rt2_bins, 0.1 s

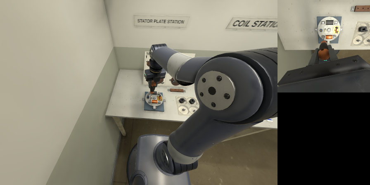R 421 109 1083, 0 0 -100, 31 -95 0, 31. Base. Head 6 53. Camera 15 161 1531, 60 6 -79, 10 -100 0

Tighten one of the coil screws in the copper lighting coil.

0 128 128 128 129 128 173 255 128 128 128 128 128
